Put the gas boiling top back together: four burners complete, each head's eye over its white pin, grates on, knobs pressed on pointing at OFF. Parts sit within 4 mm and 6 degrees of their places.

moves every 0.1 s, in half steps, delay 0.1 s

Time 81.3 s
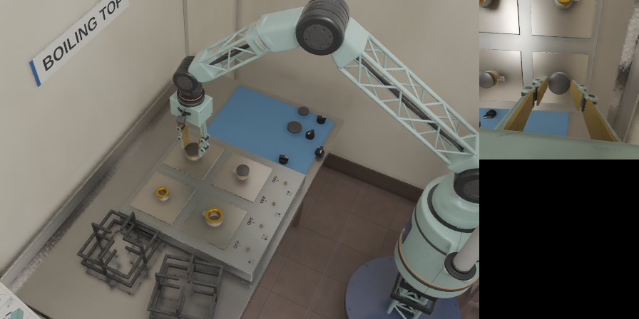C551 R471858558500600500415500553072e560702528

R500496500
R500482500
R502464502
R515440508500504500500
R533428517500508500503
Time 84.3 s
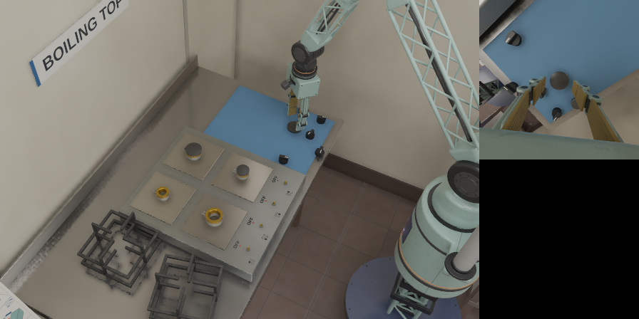C551 R568871608500600500469500595075e606682569

hold
R500502500
R498518500
R498532502
R500540502
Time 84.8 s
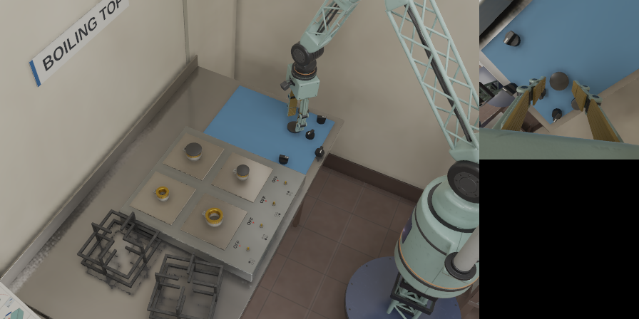C551 R568874608500600500469500595075e604684570

R500538500500500500474
R500524500
hold
hold
hold
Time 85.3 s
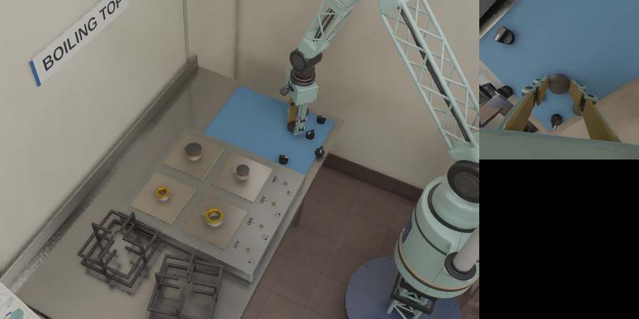C551 R568879608500600500469500595059e602687573

hold
R500496500
R500482498
R497462492
R483438470
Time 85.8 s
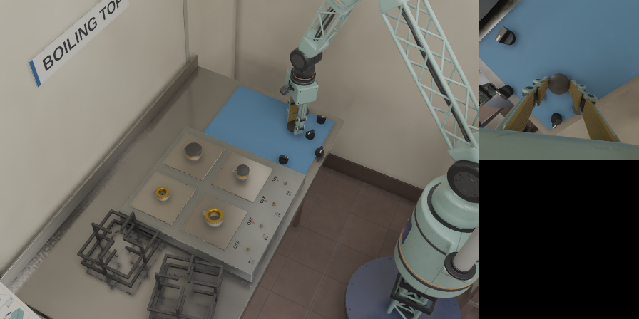C551 R568876607500600500469500595058e603685571

R465426447
R449428421
R438440405
R432452396
R429460390
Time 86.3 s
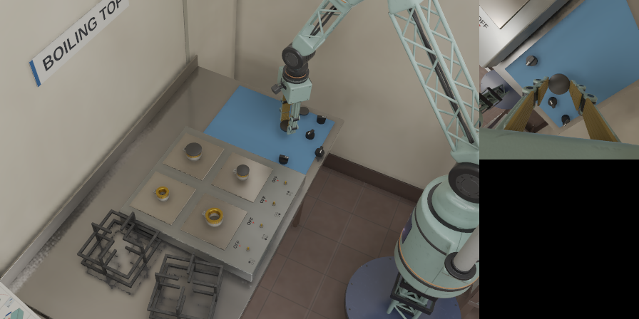C551 R555860588501600502470499595058e602673550

R427466388
R427470388
R427472388
R427476386
R427478386
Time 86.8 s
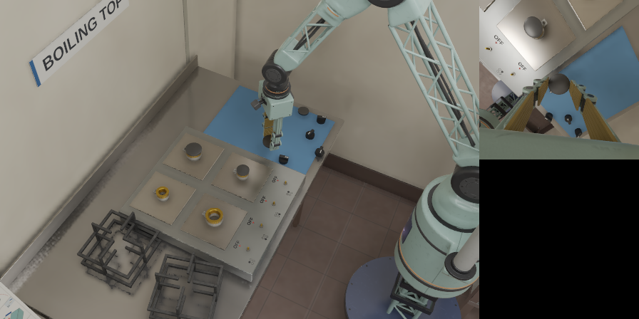C551 R537852559501600502470499595058e595669529

R427478386
R427476388
R425476387
R427476386
R427476386
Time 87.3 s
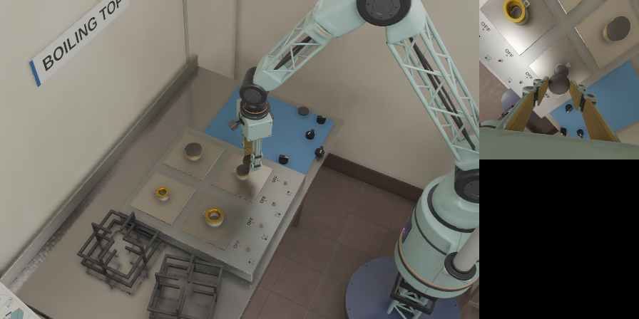C551 R519846530501600502470499595058e588668511

R427478386
R427478386
R425478387
R427480388
R433490400
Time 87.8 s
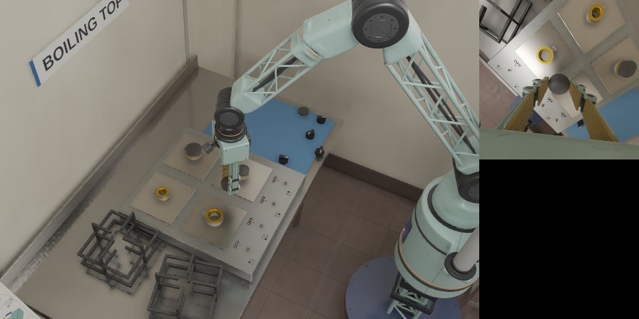C551 R500840502501600502470499595058e582671494

R443508414
R460540444
R479566469
R492566491
R498552498
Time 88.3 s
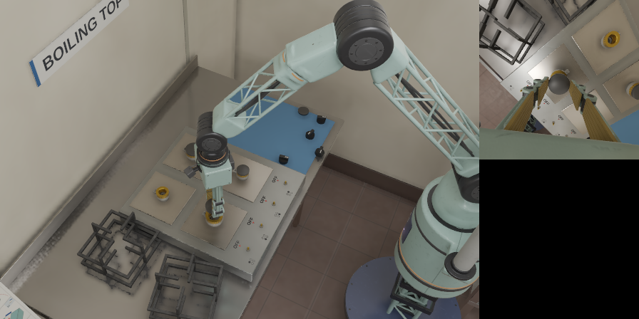C551 R492850488501600501469500595058e572680487

R500528502
hold
hold
hold
hold
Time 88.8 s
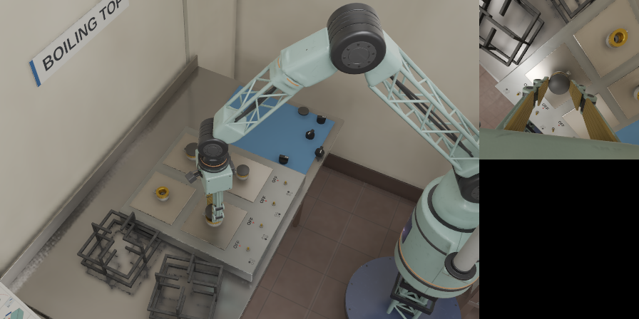C551 R492853488500600500469500595058e571681487

R500500500
R500502500
R500510500
R500518500
R500522500
R500520500
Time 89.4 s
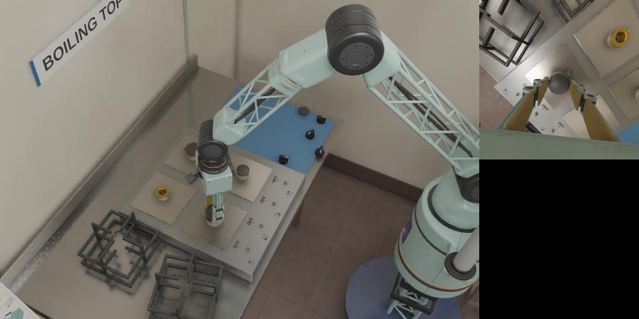C551 R492856488500600500469500595058e569683487

R500512500
hold
hold
hold
R500502500500500500513
hold
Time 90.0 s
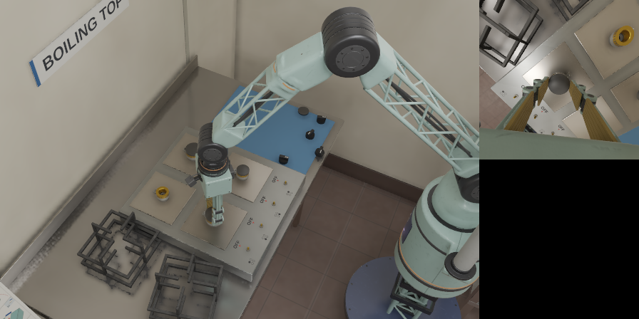C551 R492858488500600500469500595059e568684487

hold
hold
R500496500
R500482500
R502462502
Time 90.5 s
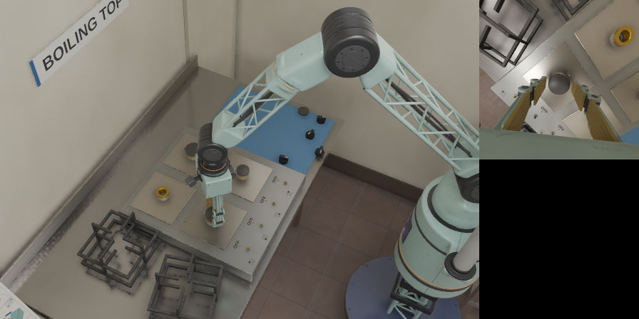C551 R491857488500600500469500595072e569683487

R508442509
R514434524500500500488
R531450554
R550474583
R563498603
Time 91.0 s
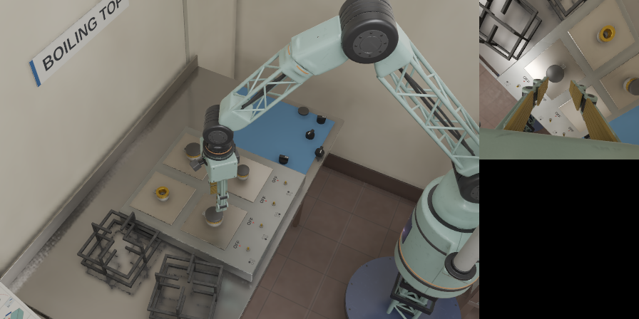C551 R498845498499600500469500595060e578674493

R571504612
R572510616
R572510616
R572508616
R572510616
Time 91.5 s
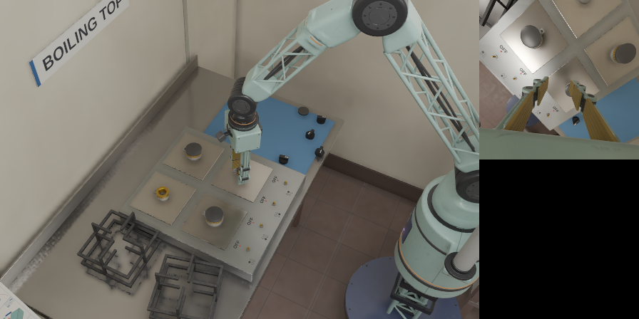C551 R516847527499600499469501595060e587669510

R572510616
R572510616
R572510616
R572510616
R572510616
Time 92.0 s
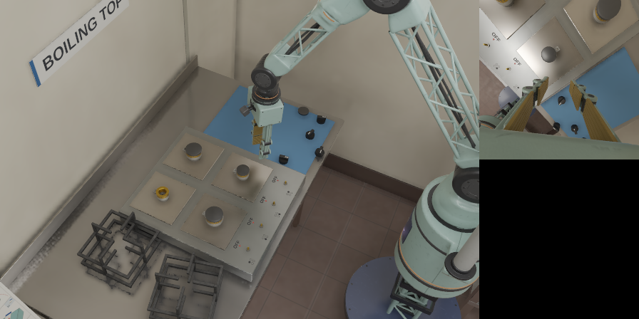C551 R534849557499600498469501595060e596668529

R572508618
R572510618
R572510618
R572510616
R572510616
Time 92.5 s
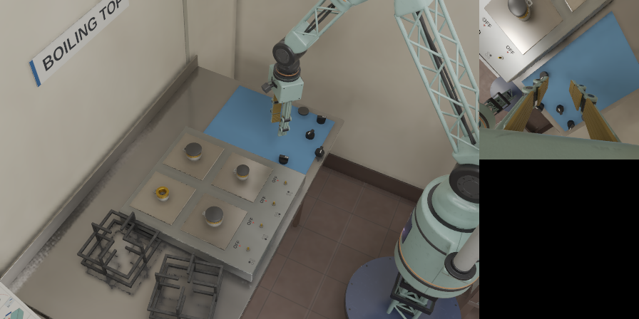C551 R552851586499600498469501595060e606669547

R572512618
R570510618
R570510616
R570512616
R567520611
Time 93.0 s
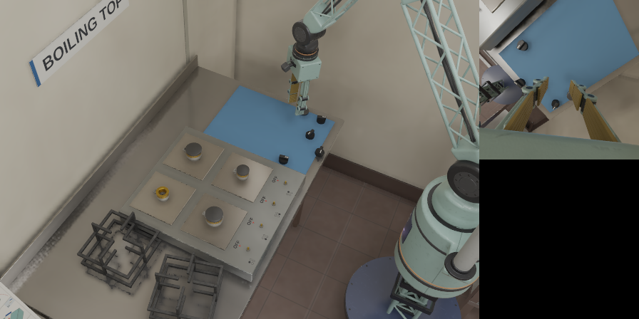C551 R570854616499600498469501595060e616673566

R558534596
R539556567
R520574535
R506572513
R501554504
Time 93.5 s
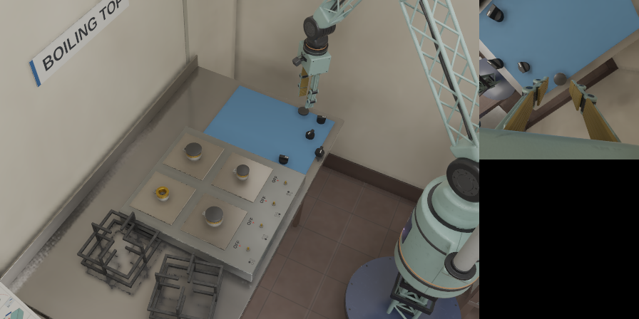C551 R580868630500600498469502595060e617683580

R498528500
R498512498
hold
R500500500
hold
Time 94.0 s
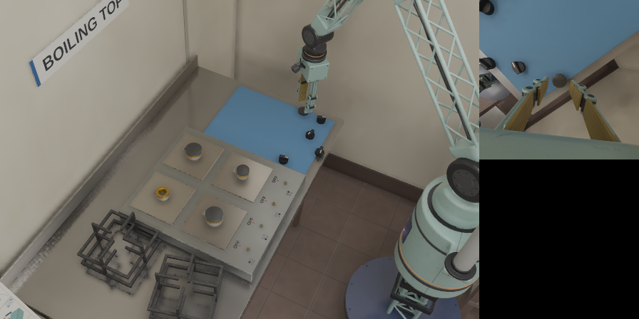C551 R579871630500600500469500595060e615685581

hold
R498516502
R498532502
R498542502
R500538500500500500474
R500522502
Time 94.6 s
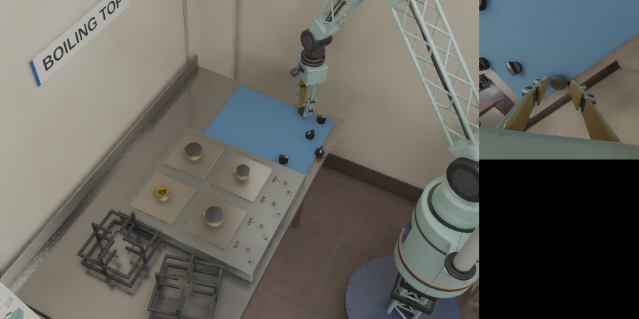C551 R579878631500600500469500595060e613690585

hold
R500500500
hold
hold
R500498498
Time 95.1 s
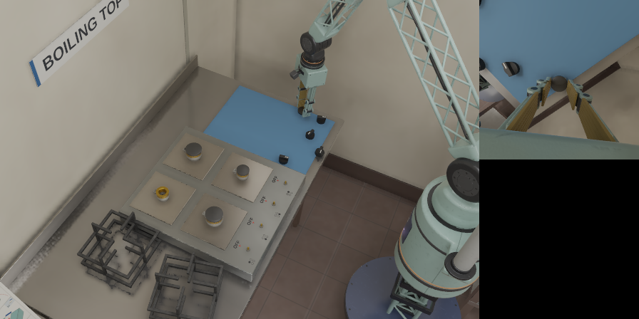C551 R579879631500600500469500595044e612691586

R500482498
R495464495
R476442480
R455432461
R433434438
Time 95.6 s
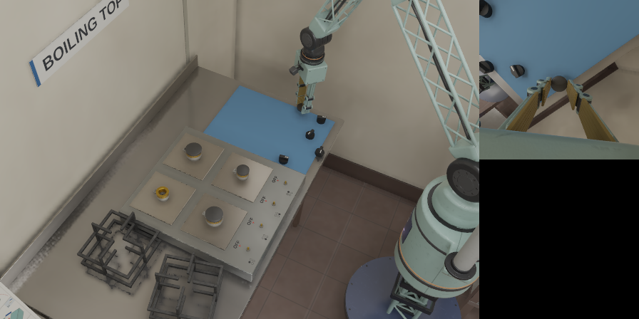C551 R575869627500600500470500595044e613684578

R417446424
R407460416
R405468412
R403474413
R403478413
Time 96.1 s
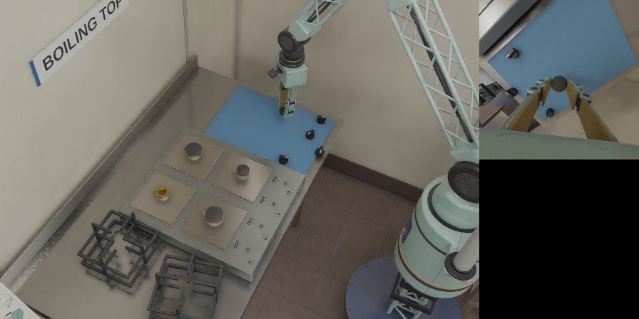C551 R552859606501600501469499595044e602678559

R403480413
R403484413
R401484413
R402486411
R400484411
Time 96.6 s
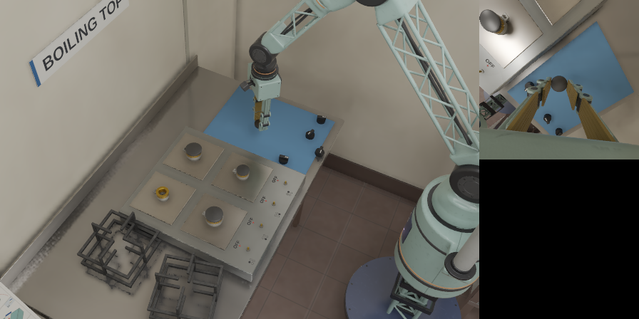C551 R527854584502600501469499595044e590678544

R400486411
R401486413
R403486413
R403486413
R403486413
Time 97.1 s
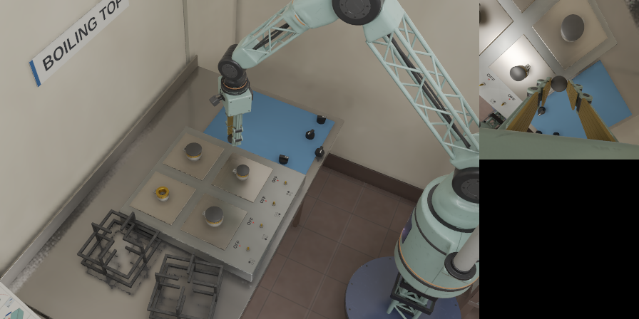C551 R502850561502600501469500595044e578682529

R400486411499498504500
R402486411
R403486413
R403486413
R403486413
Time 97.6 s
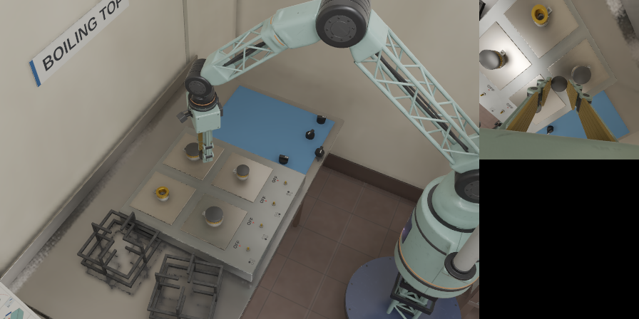C551 R478846538501600501469499595044e567689515

R401486413
R403486413
R403488415
R415492425
R429500439
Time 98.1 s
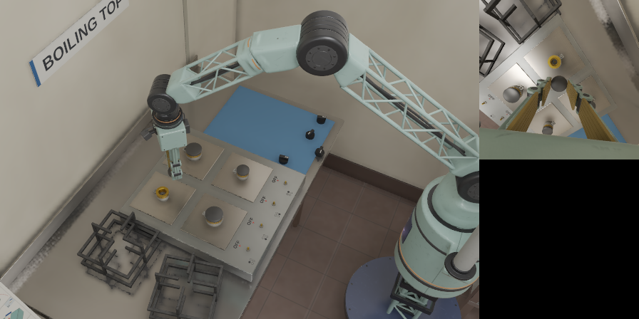C551 R453842517502600501469499595044e555701502

R455526461
R477548482
R491556495
R500544500
R502526502
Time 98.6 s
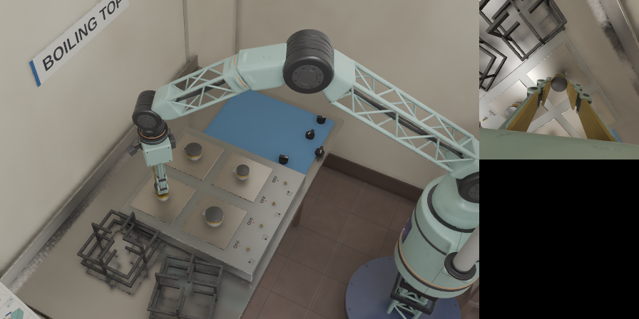C551 R447852511500600500469500595044e549709500

R500510502
R500500502
hold
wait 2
R500510500
R500520500
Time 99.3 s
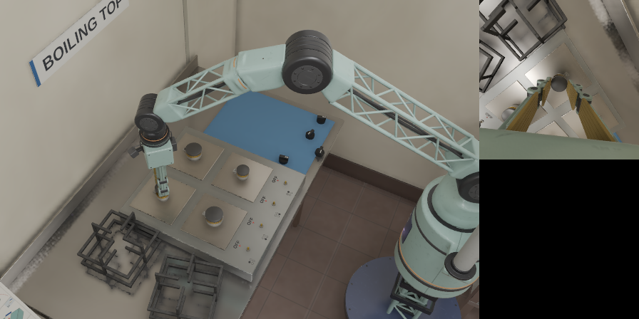C551 R447854511500600500469500595044e549710500

R500524500
R500520500
hold
R500506500
hold
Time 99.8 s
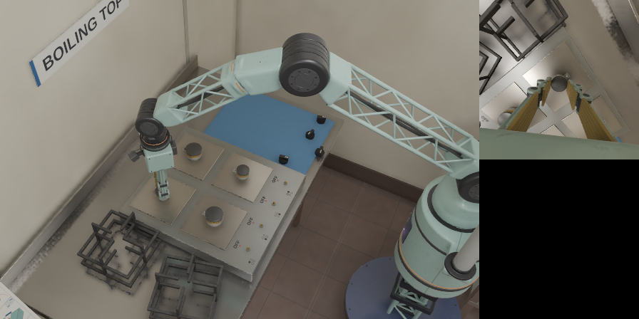C551 R447858511500600500469500595044e547712500

hold
R500502500500500500514
hold
hold
hold
R500496500
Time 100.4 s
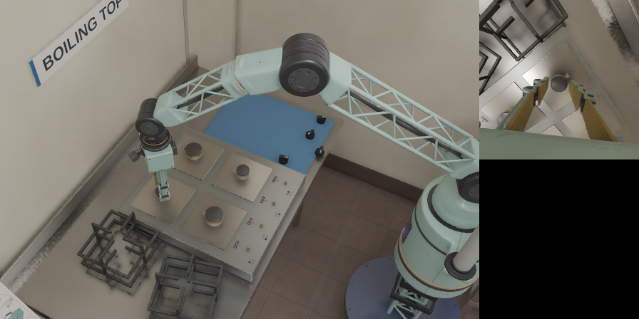C551 R447858511500600500469500595059e547712500

R500480500
R499458496
R492428487
R484408474500500500504
R463406449
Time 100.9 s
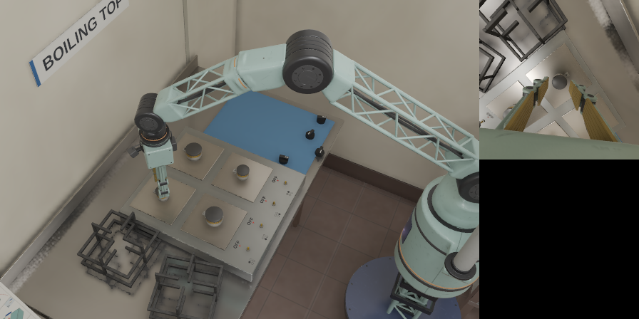C551 R446848510499600500469500595059e551706498

R449418423
R431446402500498498500
R428466392
R421488387
R423498387500498500500
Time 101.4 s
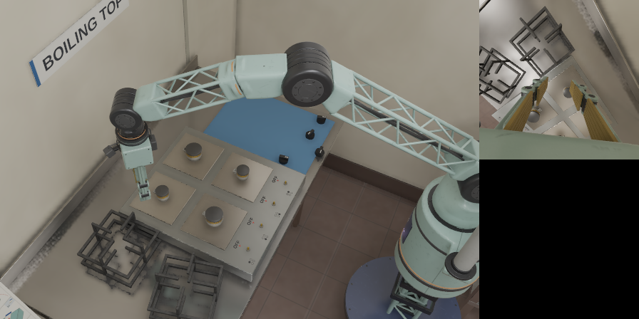C551 R431831488500600500468500595063e544717485

R428508394
R436526409
R455552436
R474574466
R490570487
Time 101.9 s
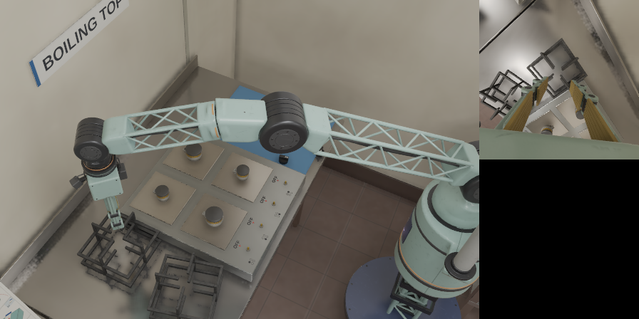C551 R417837466501600501467499594063e533743474

R495554497
R500530500
hold
R500502500
hold
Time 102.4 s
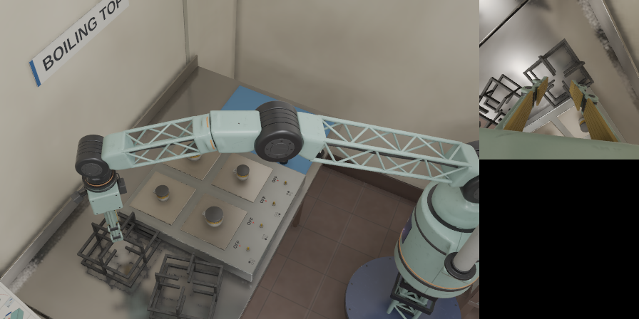C551 R416847466500600500467500594063e532744474

hold
hold
R500516502
R500532502500498500500
R500544500
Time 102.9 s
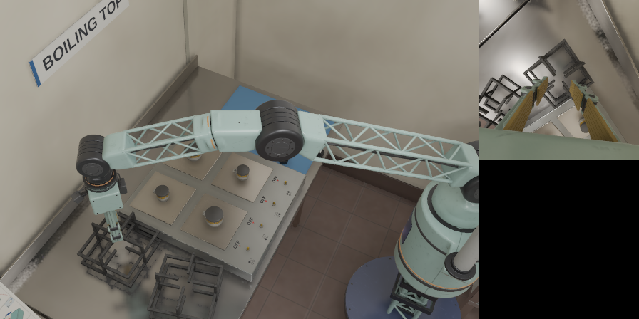C551 R416849466500600500467500594063e532745474

R500540498498500500467
R500524500
R498508502500500500500
hold
hold
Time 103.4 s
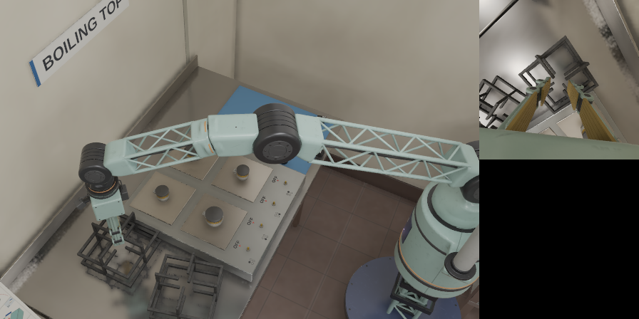C551 R416855466500600500467500594043e531748474

hold
R502496500
R502482500
R503464504
R511434516
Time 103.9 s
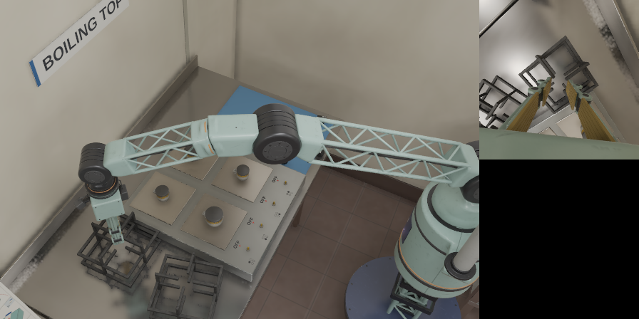C551 R416854466500600500467500594042e532746474

R524414537
R543416564
R559432586
R569456600500502498500
R572468604
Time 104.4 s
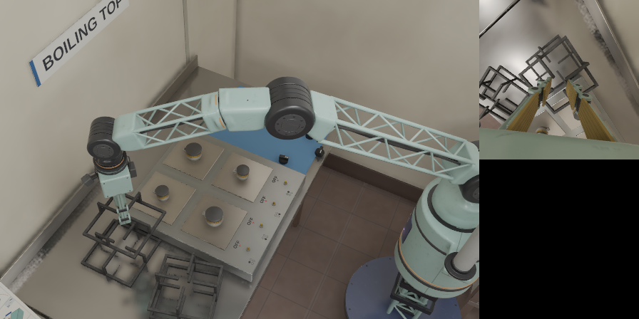C551 R425838480499600500466500594042e542720484

R572478606501504496500
R572488604
R566502597
R556516582
R537538553
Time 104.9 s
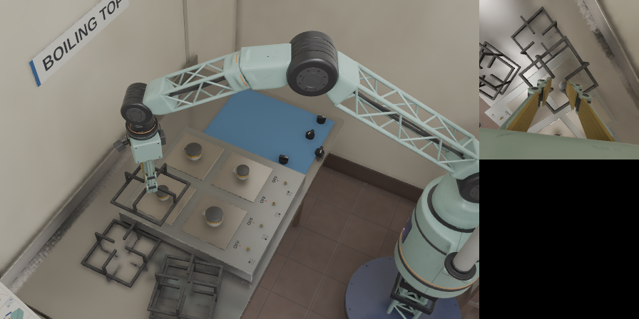C551 R443836506498600499468500595042e553703498

R519552527
R505554507
R502540502
R500518500
R500504500
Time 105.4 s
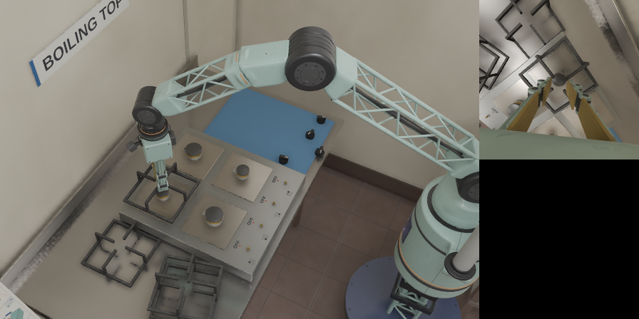C551 R447848511501600500468500595042e550708500

hold
hold
hold
R500512498500502500500
R502526498
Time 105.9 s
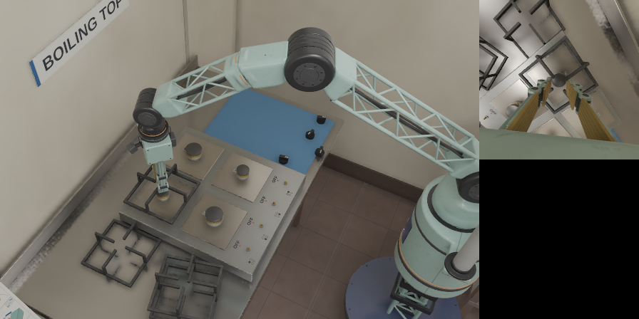C551 R447849511500600500469500595042e550708500

R502534498
R502522500
R500508500
R500500500
hold
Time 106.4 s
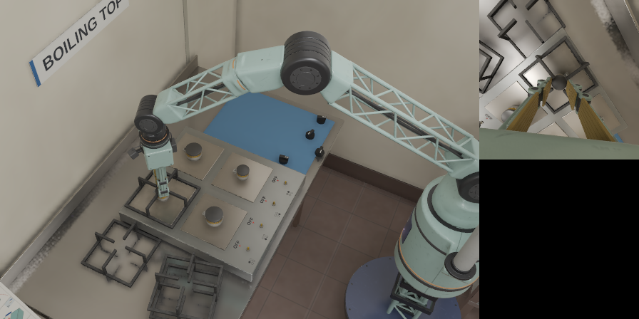C551 R447855511500600500469500595042e548711500

hold
R500496500
hold
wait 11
R500500500500500500516
hold
